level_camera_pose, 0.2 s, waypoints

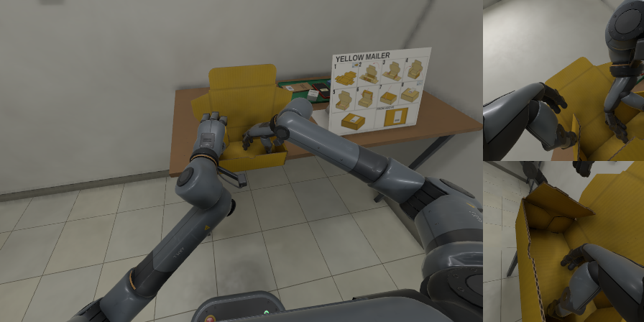R 58 491 488, -1 100 1, -82 -1 58, 76, tips 16 0 123, 28 91 125, 6 94 124, -17 94 121. L -61 360 422, 4 66 75, -2 75 -66, 49, tips 18 -15 124, 27 -81 125, 6 -81 124, -16 -81 121. Base. Head -7 49. Camera 1259, 0 75 66, 100 0 0
R514623372499600501418499558076t500500500i500500500m500500500r500500500 L485590355504566575498575434049t500500500i500500500m500500500r500500500 B500500500 E500500

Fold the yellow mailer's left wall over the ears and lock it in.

R515627372499600500418500557076t500502501i500502500m500500501 L477600356519572567482569430053t501504500
